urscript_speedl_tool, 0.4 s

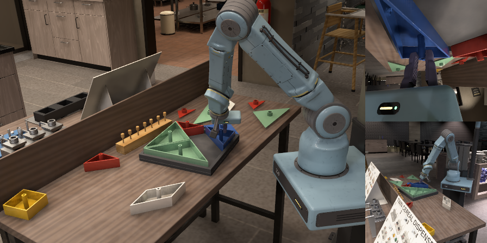R 108 665 1393, 3 91 42, -100 0 7, 15. Base. Camera 1530, -2 41 91, 100 4 0

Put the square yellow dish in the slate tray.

speedl(in_tool([-0.004, 0.004, -0.008, 0.00, 0.00, -0.01]), a=5)
rq_move(0)
set_base([0.000, 0.000, 0.000])
